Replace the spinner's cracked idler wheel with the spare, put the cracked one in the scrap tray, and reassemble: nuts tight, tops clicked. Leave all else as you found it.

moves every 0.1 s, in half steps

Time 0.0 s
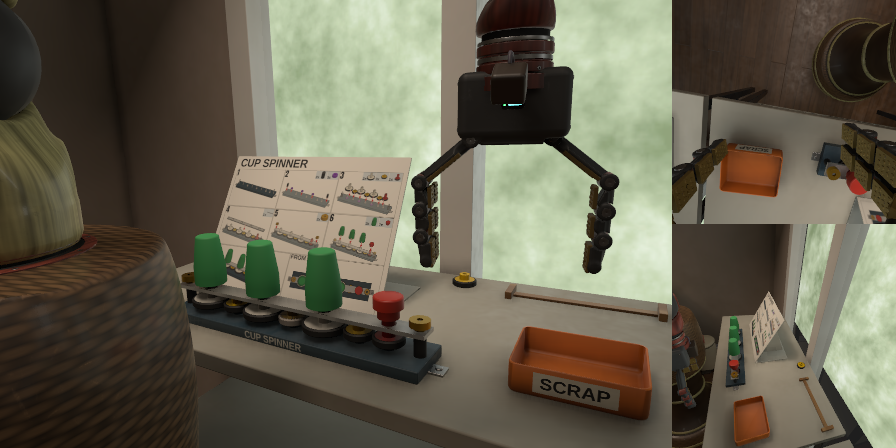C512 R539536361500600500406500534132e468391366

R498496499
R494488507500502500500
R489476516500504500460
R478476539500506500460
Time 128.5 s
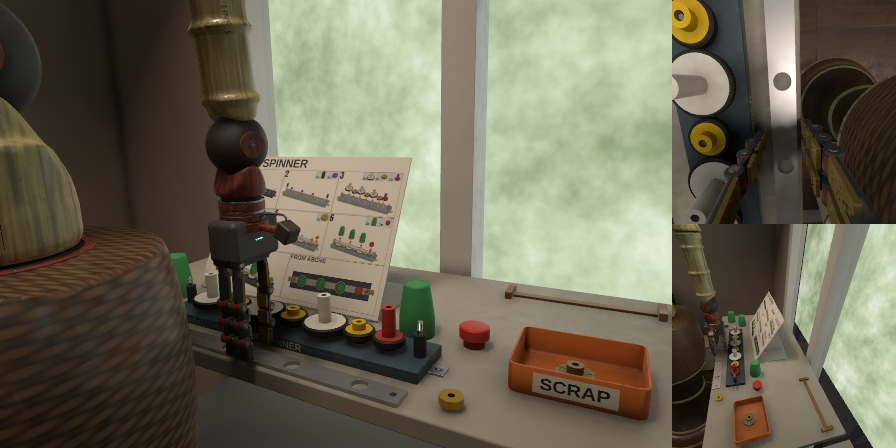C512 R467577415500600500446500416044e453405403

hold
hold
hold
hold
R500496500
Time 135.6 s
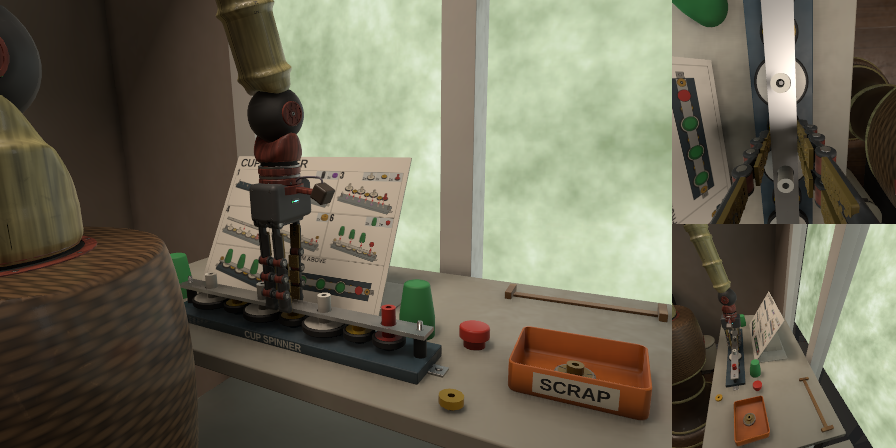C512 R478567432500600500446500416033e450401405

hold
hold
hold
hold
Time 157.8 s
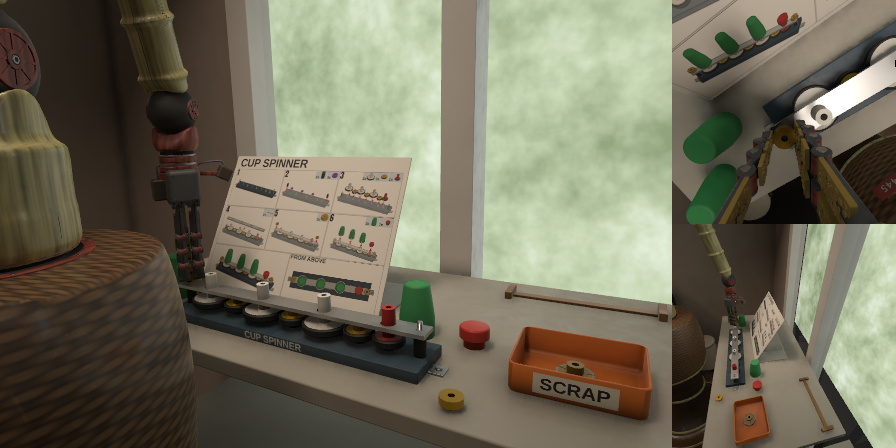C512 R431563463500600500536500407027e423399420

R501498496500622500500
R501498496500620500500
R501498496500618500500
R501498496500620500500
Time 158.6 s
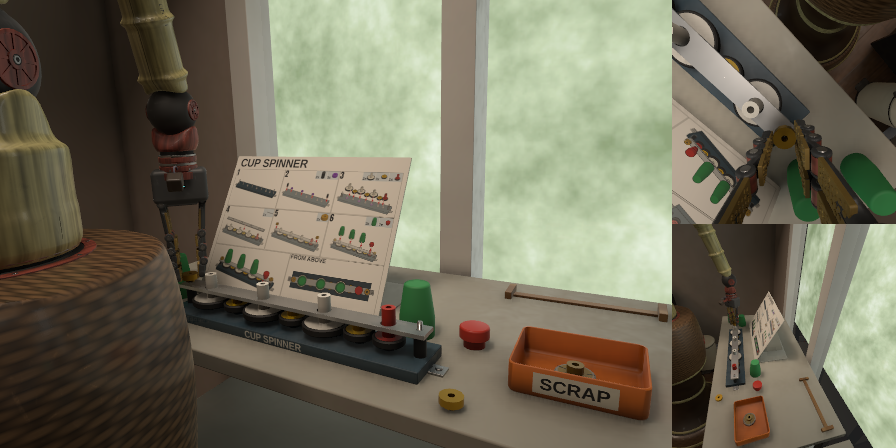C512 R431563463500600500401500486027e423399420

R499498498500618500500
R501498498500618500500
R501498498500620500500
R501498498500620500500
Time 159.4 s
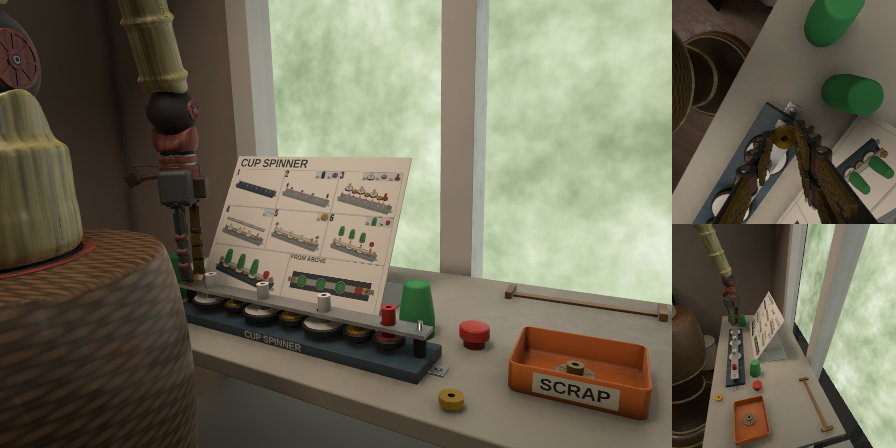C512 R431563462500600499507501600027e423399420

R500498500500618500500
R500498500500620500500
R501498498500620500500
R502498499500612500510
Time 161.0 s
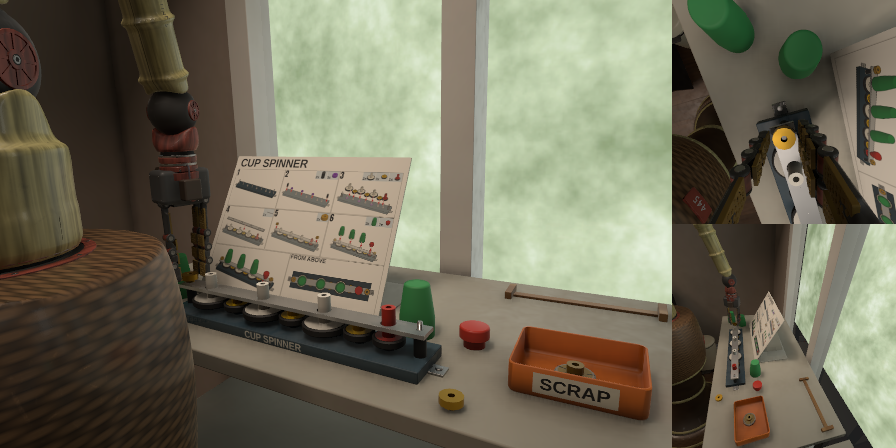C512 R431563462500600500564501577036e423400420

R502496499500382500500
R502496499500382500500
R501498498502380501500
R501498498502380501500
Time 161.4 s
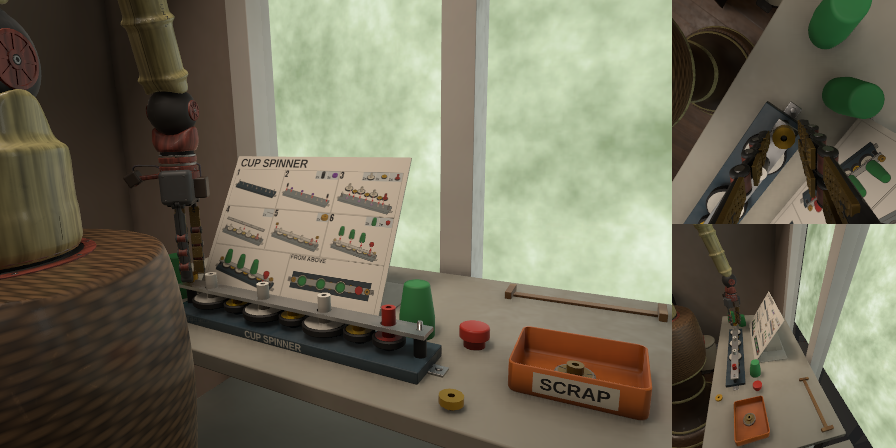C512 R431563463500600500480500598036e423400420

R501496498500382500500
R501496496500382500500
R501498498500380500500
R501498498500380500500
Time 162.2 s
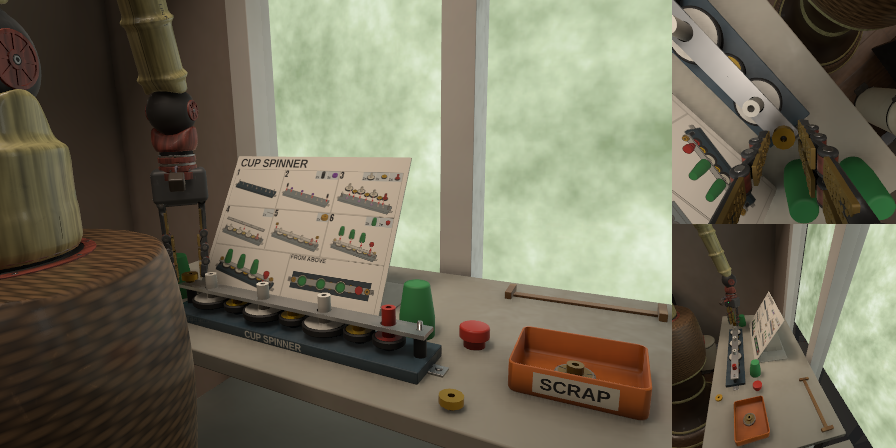C512 R431563462500600500408500460036e422399420

R502498499502382501500
R501498498500382500500
R501498498500380500500
R501498498500380500500
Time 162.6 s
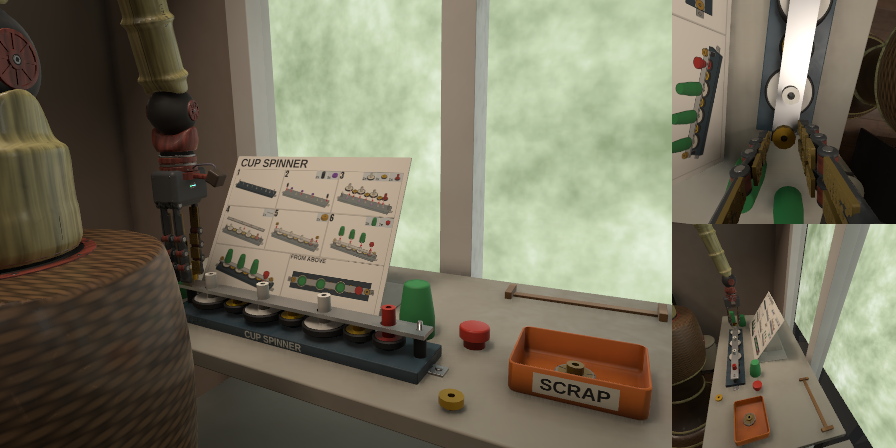C512 R431563463500600500474500403036e423400420

R501496496500380500500
R501496498502382501500
R501496498502382501500
R501498496500388500488
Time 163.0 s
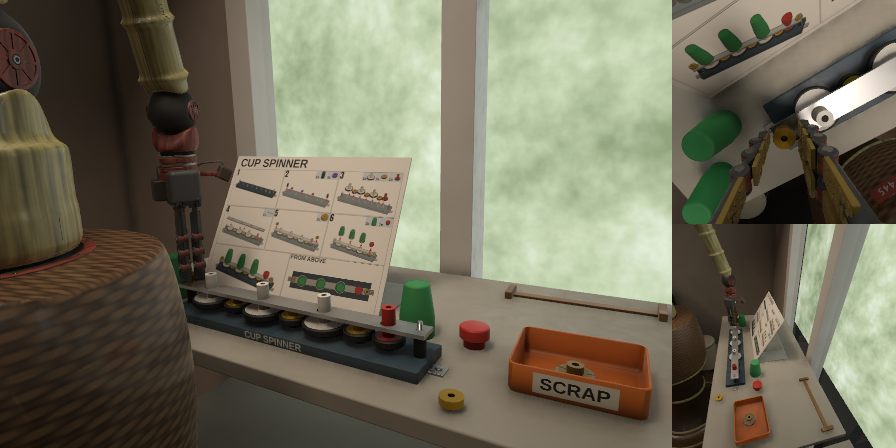C512 R431563463500600500559500419036e423400420

R501498498500430500500
R501498498500476500500
hold
R502496499502500501500
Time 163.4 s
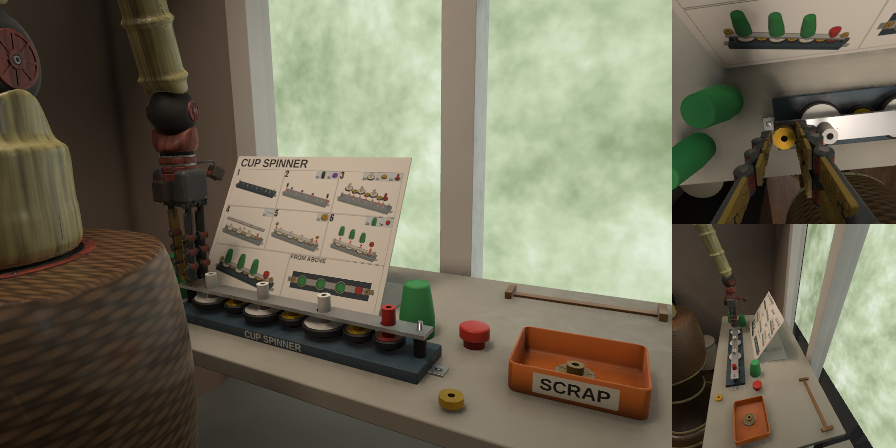C512 R430564463500600500581500441028e423400420

hold
hold
R503496497500500500495
hold
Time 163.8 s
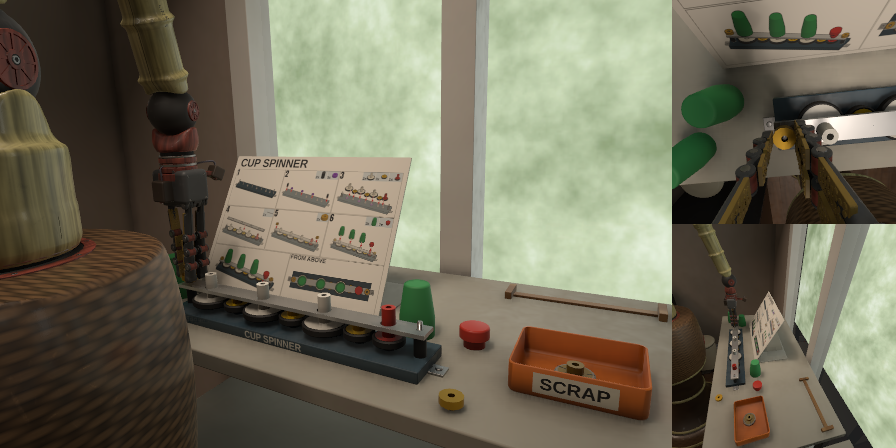C512 R430564463499600500581501441027e423400420

hold
R503496497500550500500
R503496497500600500500
R501496496500620500500
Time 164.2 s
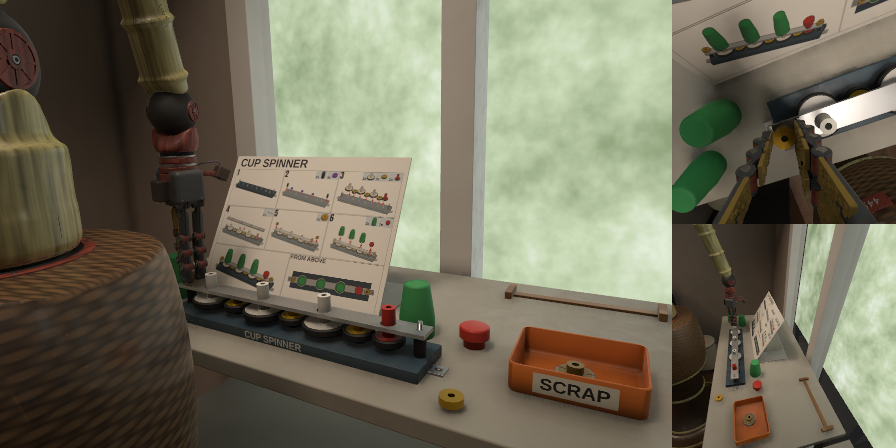C512 R431564463500600500556501417027e423400420

R501496496500620500500
R501496496500620500500
R501496496500620500500
R501496496500620500500
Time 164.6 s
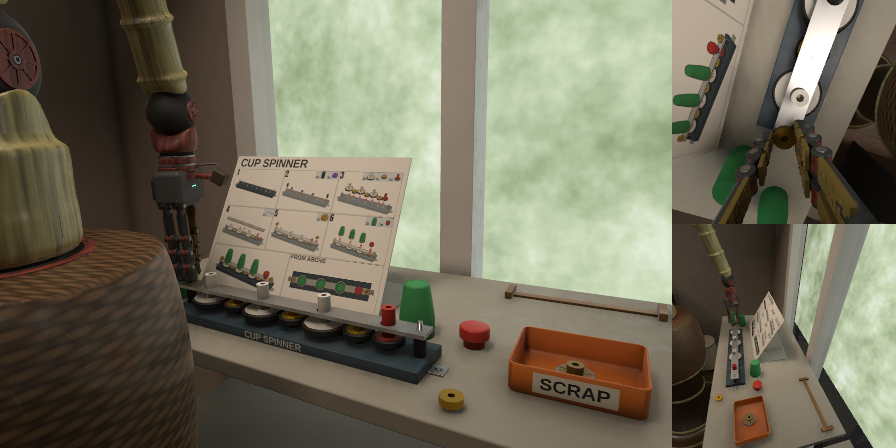C512 R431564463500600501470501405027e423399420

R501496496499620502500
R501496496499620502500
R501496496500620500500
R501496498500618500500
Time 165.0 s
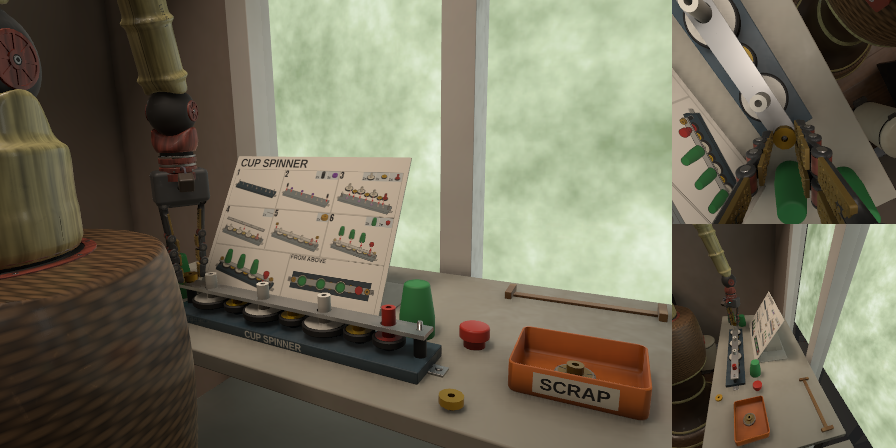C512 R431564463501600500407501464027e423399420

R501496498499618502500
R501496498499620502500
R501496498500620500500
R501496498500620500500
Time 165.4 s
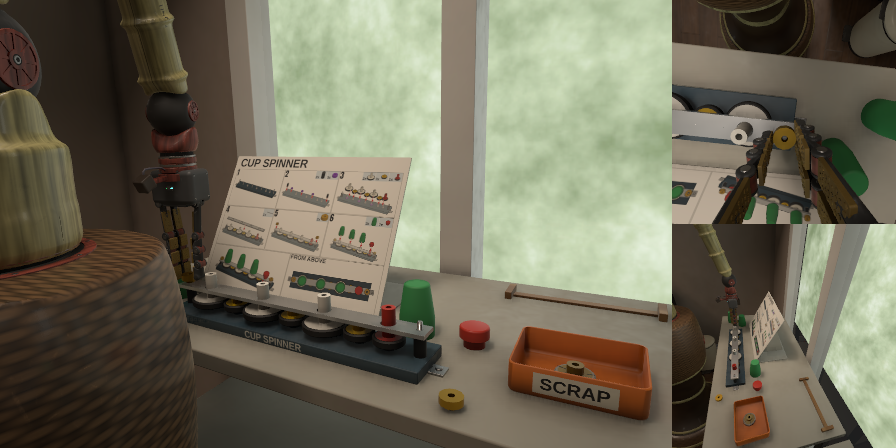C512 R431564462501600499413501550027e423400421

R501496498502620501500
R501496498502620501500
R501496498500618500500
R500496500500618500500
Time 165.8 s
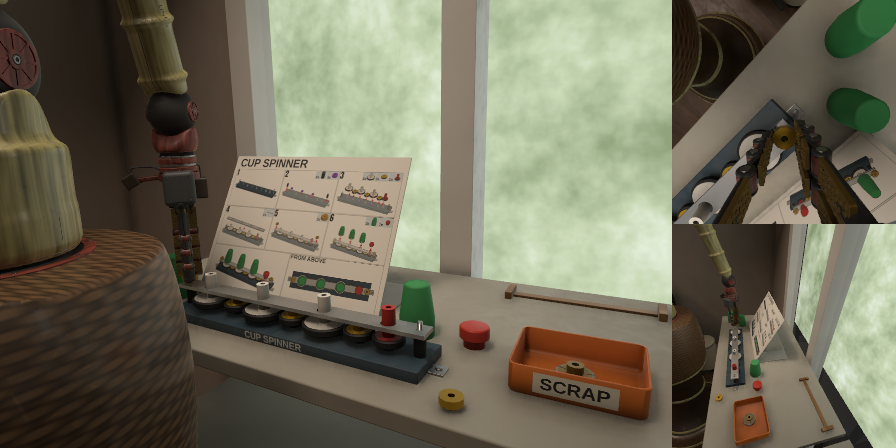C512 R431564462500600499485501599027e423400421

R500496500500620500500
R501496498502620501500
R501496498502620501500
R502496499500620500500
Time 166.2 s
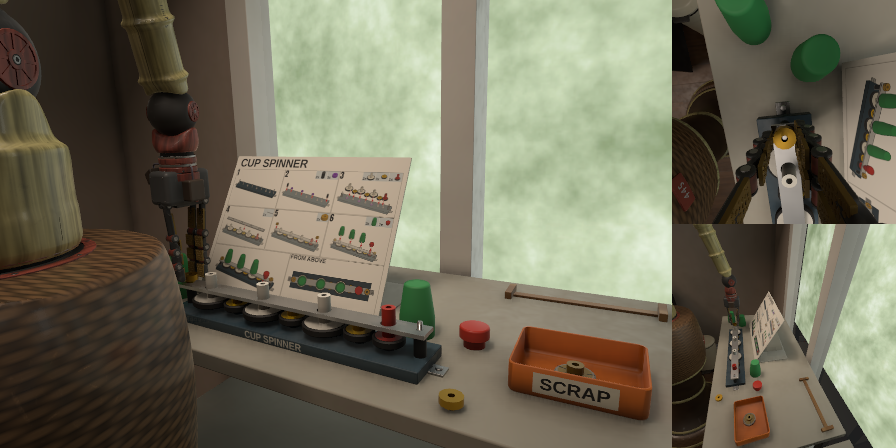C512 R431564462500600500568500574027e423400420

R502496499500610500510
R502496499500568500509
R502496499500526500500
hold
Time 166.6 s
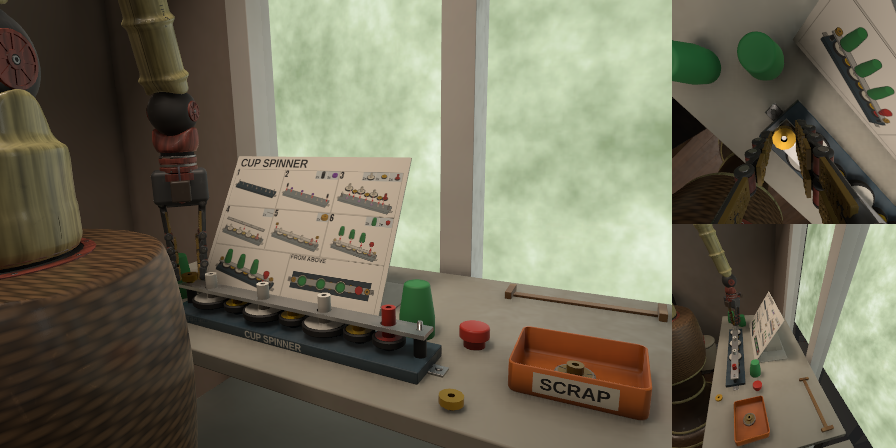C512 R431564463500600500596500529033e423400421

hold
hold
R499498496500490500500
R501498498500450500500
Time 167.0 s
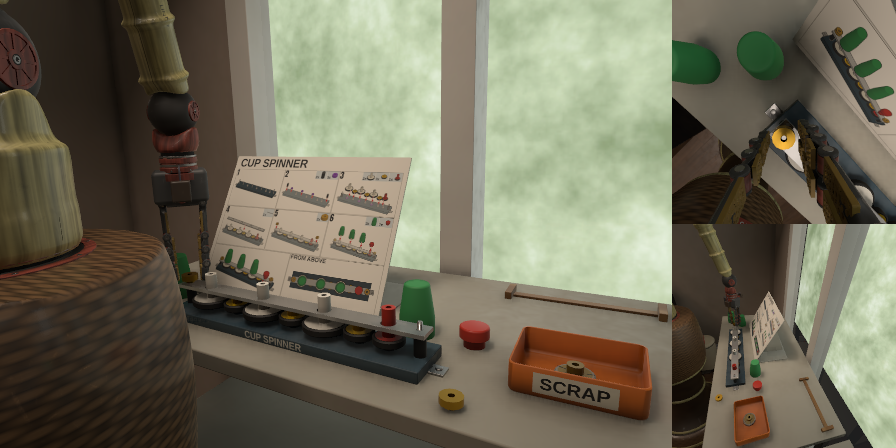C512 R431564462500600500595500531036e423400421

R501498498500406500500
R501496498500384500500
R501496496500380500500
R501496496502382501500
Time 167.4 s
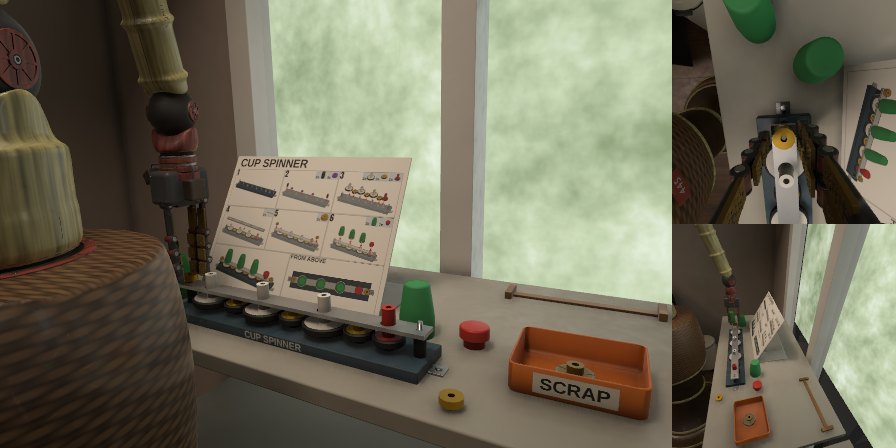C512 R431564463500600499545500589036e423400421

R501498498502382501500
R502498499500380500500
R502498499500380500500
R501496498500382500500
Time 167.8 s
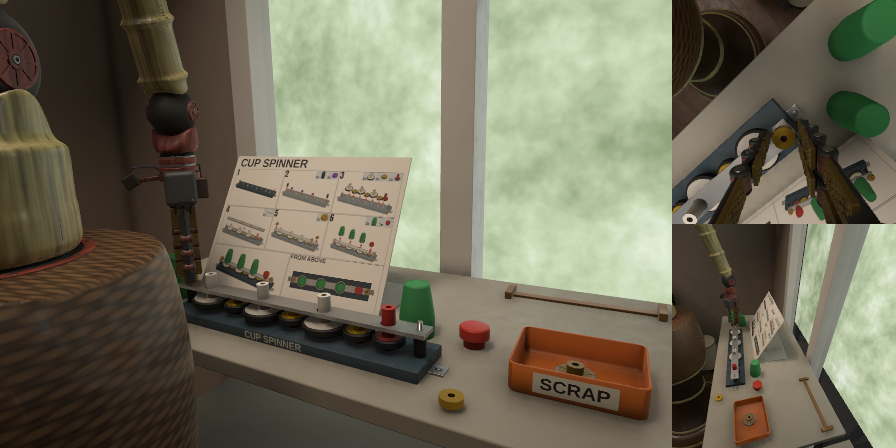C512 R431564463500600500459500591036e423400421

R501496496500382500500
R501498496500380500500
R501498498500380500500
R501498498500382500500
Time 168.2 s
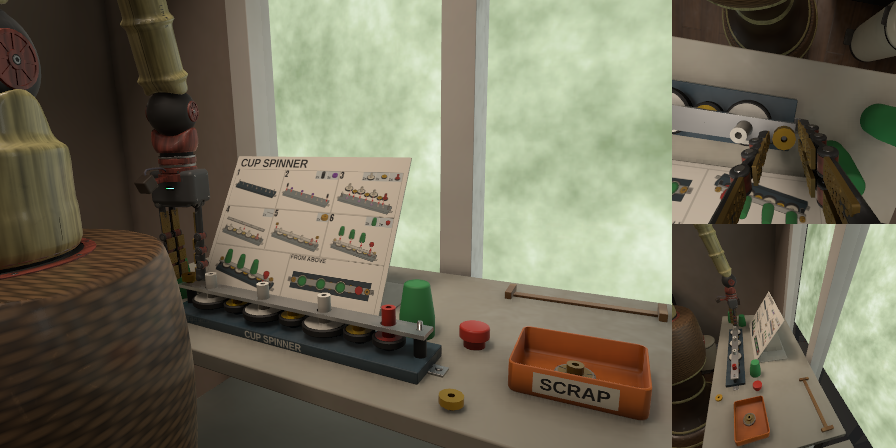C512 R431564462500600500403500525036e423400421

R501496498500382500500
R501496498500380500500
R502496499502380501500
R502498499502382501500
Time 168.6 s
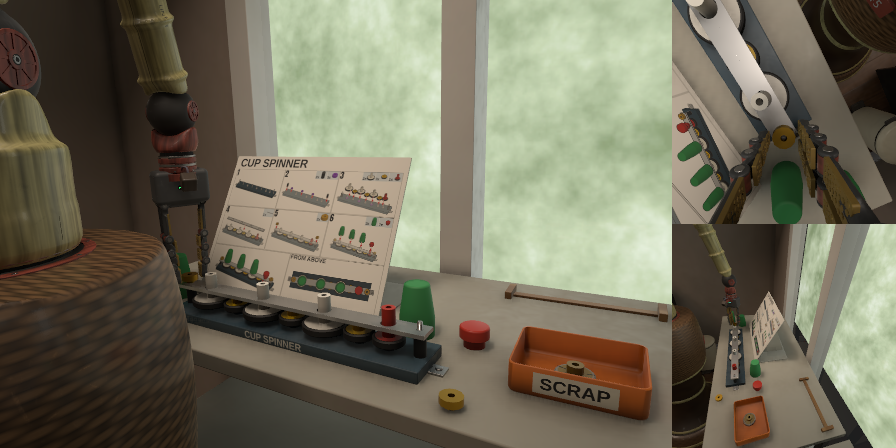C512 R431564463500600500420500440036e423400420

R501498496500382500500
R501498498501380498500
R501496498500380500500
R501496498500380500500
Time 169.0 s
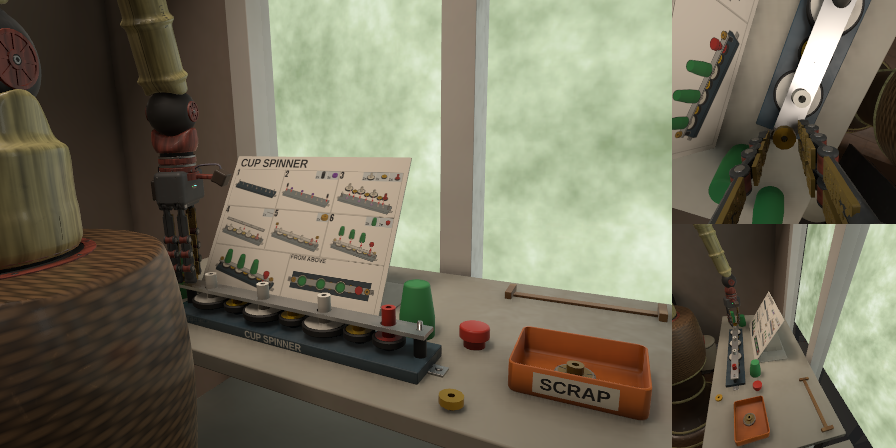C512 R431564463500600500496500400036e423400421

R501496498502382501500
R501498496502382501500
R501498496500388500484
R501498498500430500500
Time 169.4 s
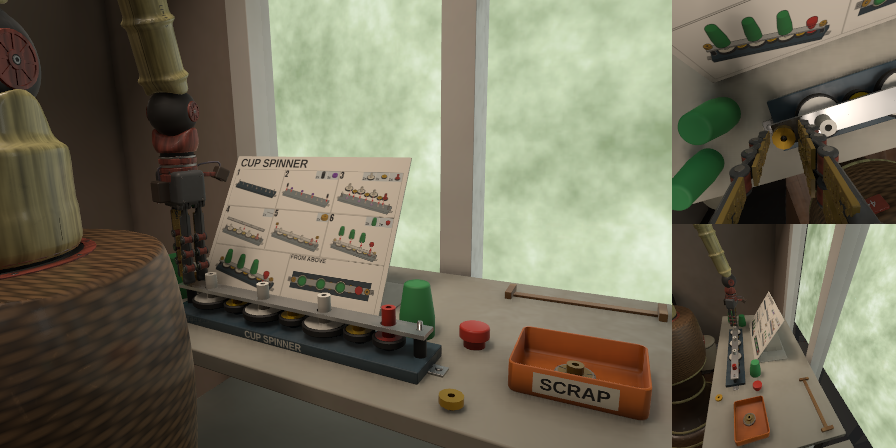C512 R431564462500600500574500433036e423400420

R501496498500476500500
R501496498500496500500
hold
hold
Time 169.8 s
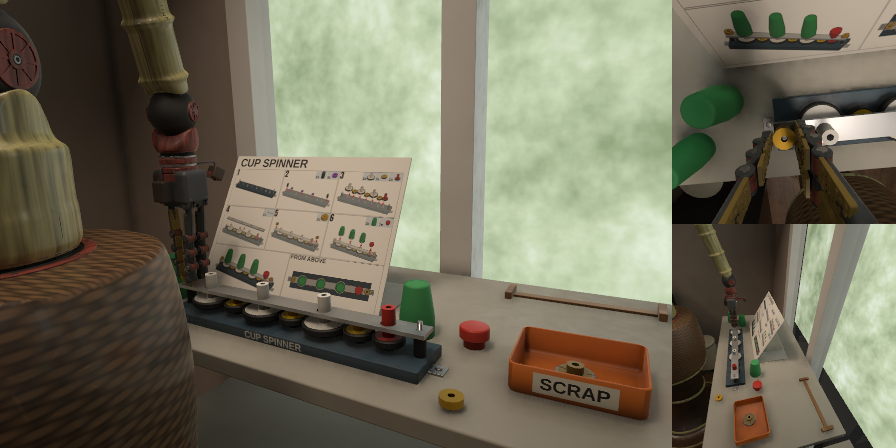C512 R431564463500600500581500441028e423400420

hold
hold
R501496496500500500490
hold
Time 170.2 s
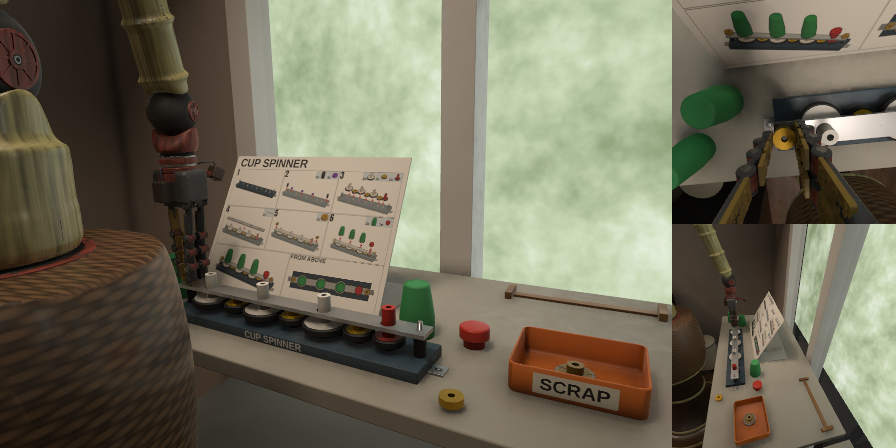C512 R431564463500600500581500441027e423400420

hold
hold
hold
hold
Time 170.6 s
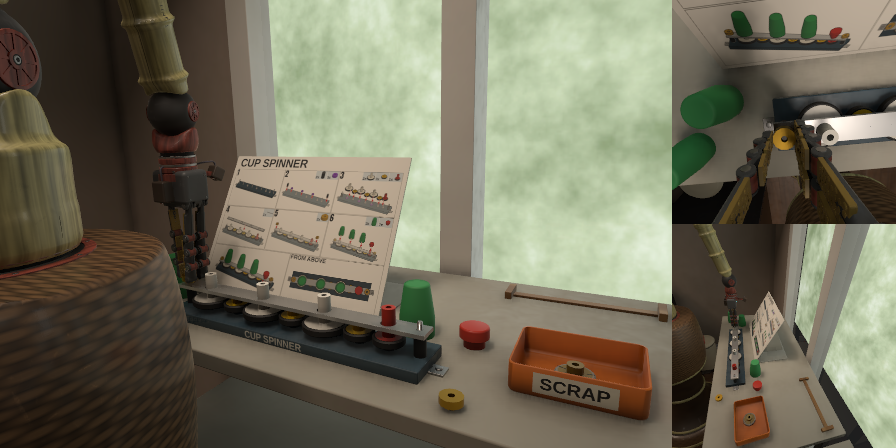C512 R431564463500600500581500441027e423400420

R501496496500544500500
R501498496500590500500
R501498496500606500500
R501498496500606500500
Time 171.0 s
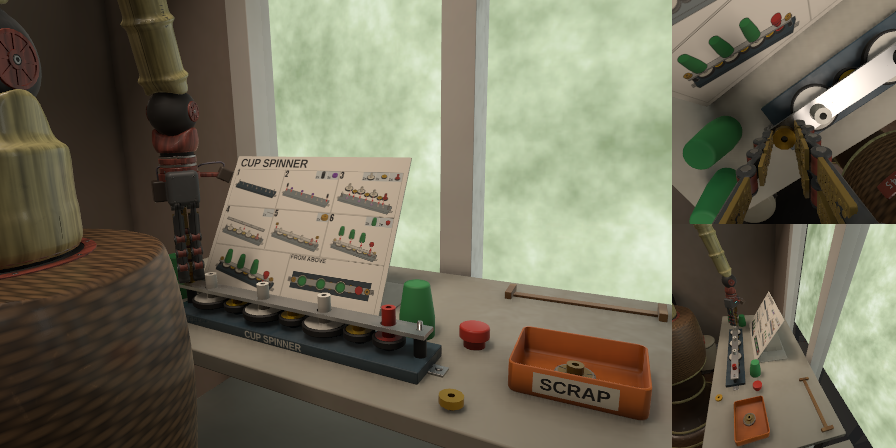C512 R431564463500600500532500405027e423400420

R501498496500606500500
R501498496500606500500
R501498498500606500500
R499498498500606500500
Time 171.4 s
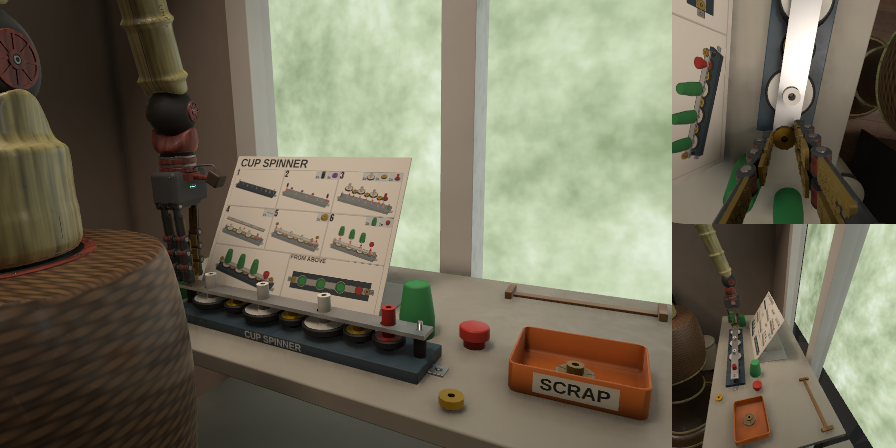C512 R431564463500600500455500411027e423400420

R499498498500606500500
R501498498500606500500
R501498498502606501500
R501498498502606501500
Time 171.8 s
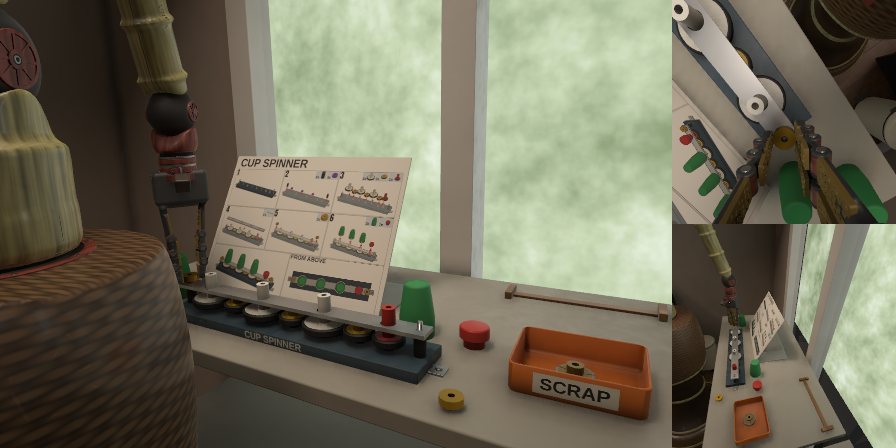C512 R431564462501600500405501470027e422400420

R501498498500606500500
R501498498500606500500
R501498498502606501500
R501498498502602501500
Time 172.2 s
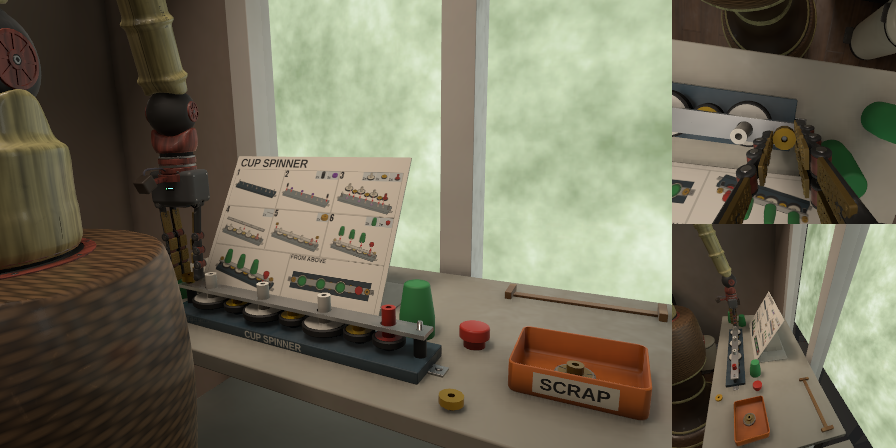C512 R431564462501600500411501547027e422400420

R500498500500580500500
R500498500500558500500
R500498500502548501500
R501498498502544501500
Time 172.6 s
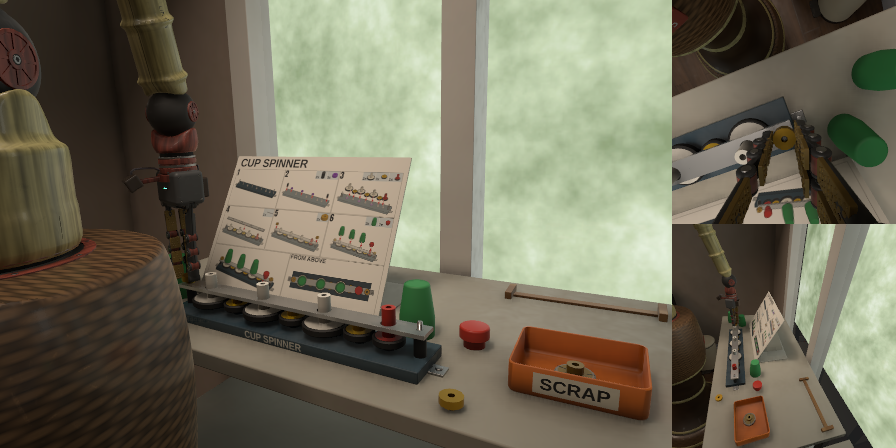C512 R431564462500600499440501580027e422400420

R501498498500544500500
R502498499500544500500
R502498499502544501500
R502498499500544500500
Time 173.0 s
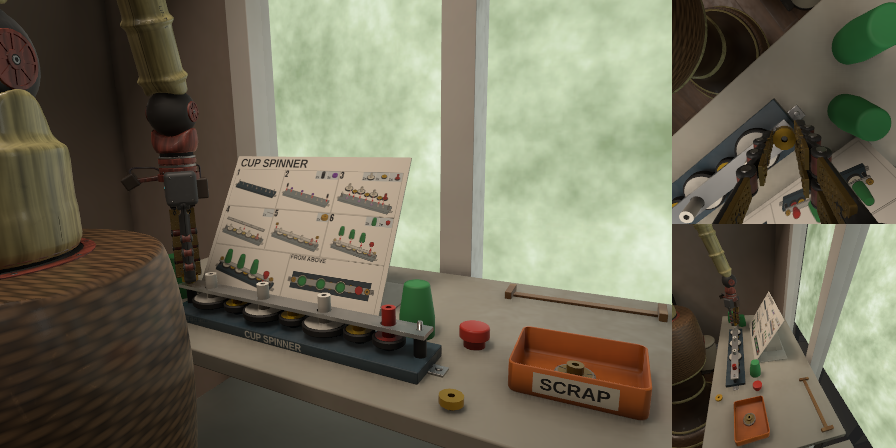C512 R431564462500600499469501595027e423400420

R502496499500546500500
R502496499500544500500
R502496499502534501500
R501496496500492500500
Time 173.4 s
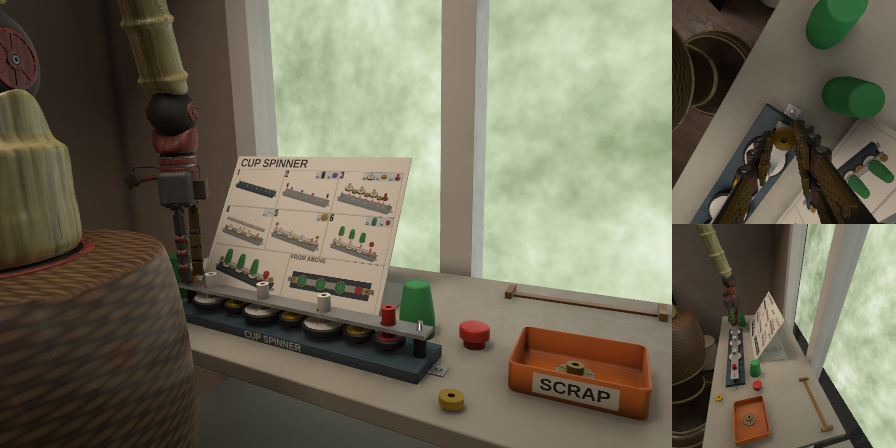C512 R430564462499600500494500600027e423400420

R503496497
hold
hold
hold
R503496497500512500500
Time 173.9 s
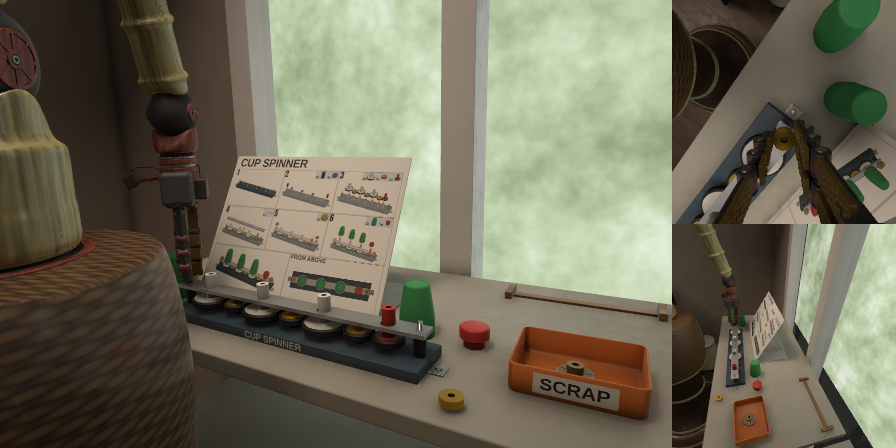C512 R430564462499600499486500599026e423400420

R503496497500524500500
R503496497500518500500
hold
hold
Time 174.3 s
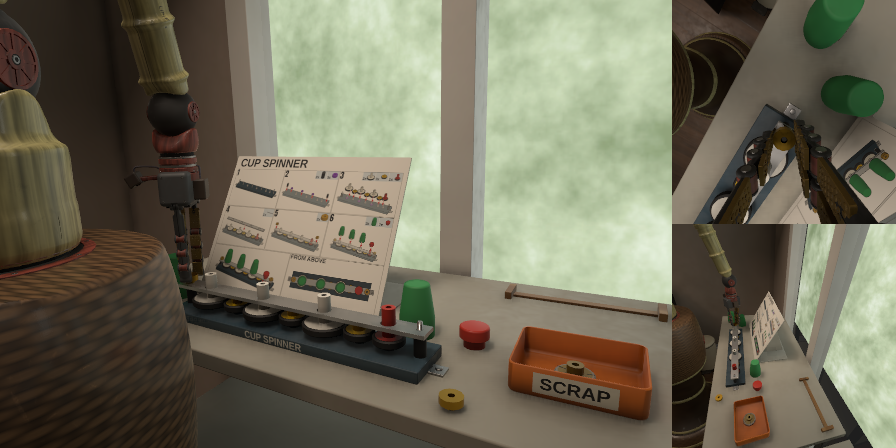C512 R430564462499600500497500600026e423400420

R503496497501516498500
R503496497501530498500
R503496497500534500500
R503496497500534500500
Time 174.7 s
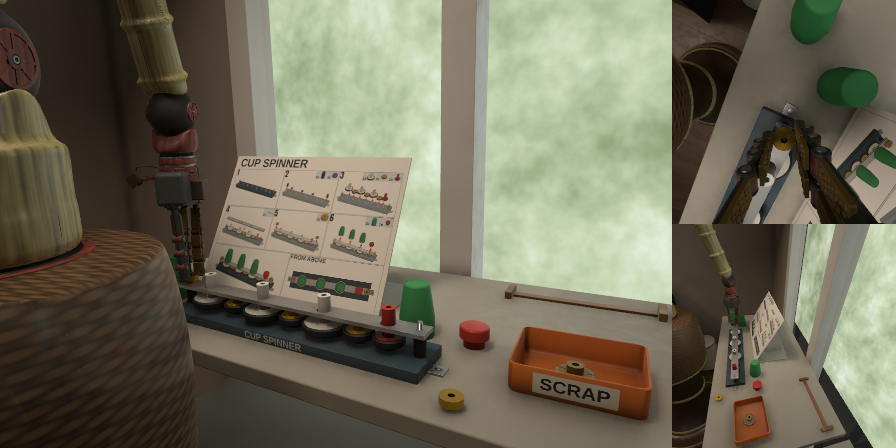C512 R430564463499600500512500599027e423400420

R501498498500496500500
hold
hold
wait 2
R502496499500498500510
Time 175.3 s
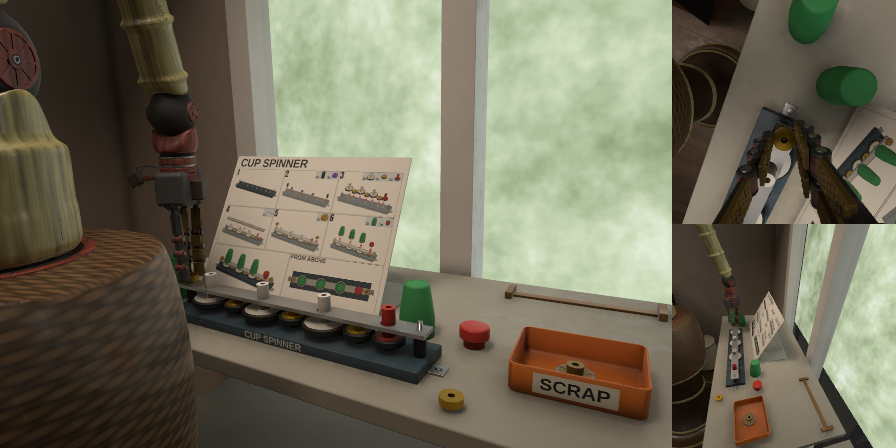C512 R430564462499600500512500599026e423400420

hold
hold
hold
R501498496
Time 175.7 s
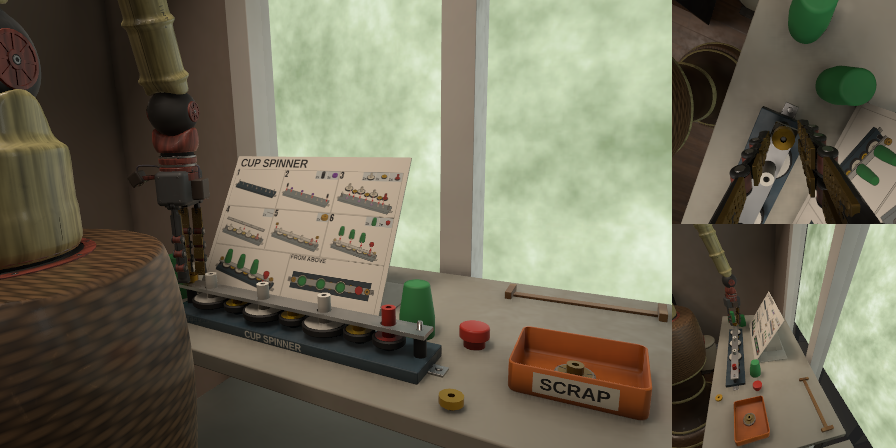C512 R430564463499600500511500599037e423400420

hold
hold
hold
R501476498500490500500
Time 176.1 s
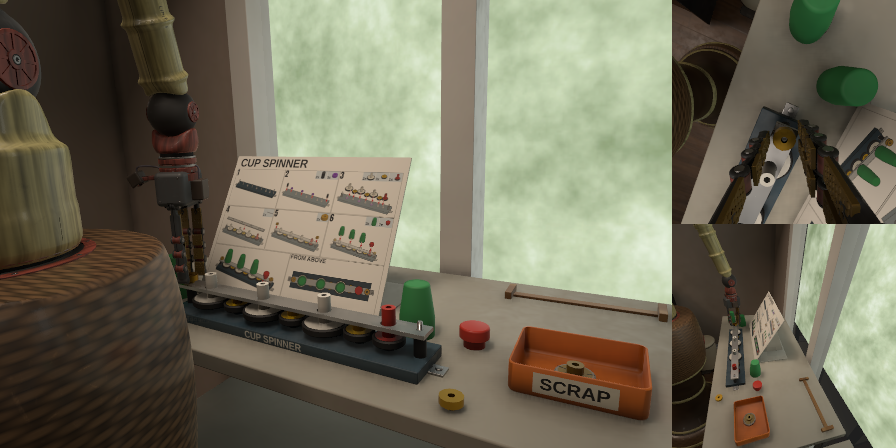C512 R430564462499600499510501600037e423400420

R504454495500480500500
R523444480502466501500
R545450461500452500507
R564468446500444500500
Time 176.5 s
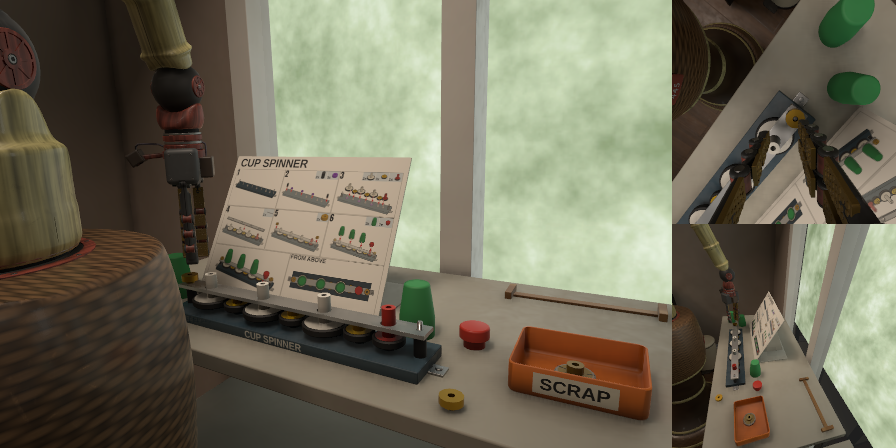C512 R437553457499600500481500598037e423393410

R577488437500442500500
R581498432498442499500
R581500432499440498500
R581498432499440498500
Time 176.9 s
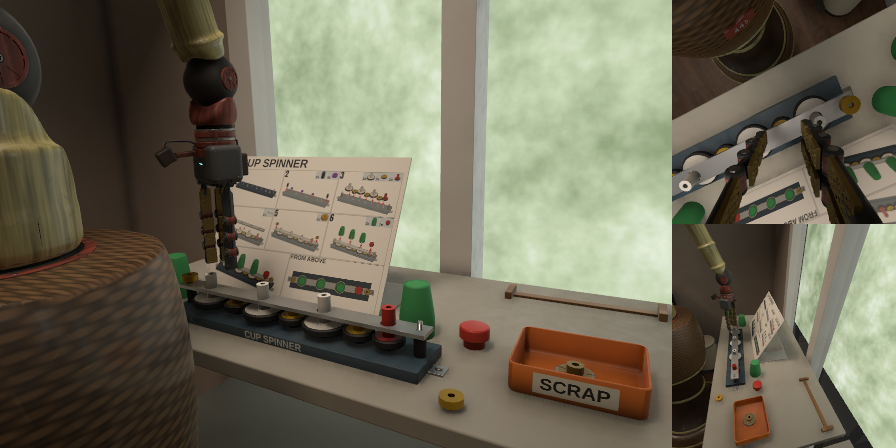C512 R453553443499600500440499580044e430392402

R581498430499442498500
R581498430499442498500
R581498430499442498500
R581498430499442498500
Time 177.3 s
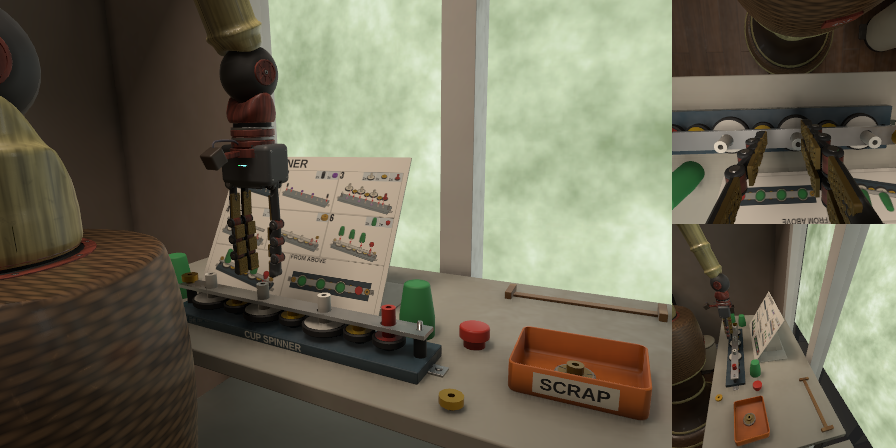C512 R471553429499600501412498548044e437391396

R581500430499442498500
R581500430497442497500
R581498432497442497500
R581498432499442498500
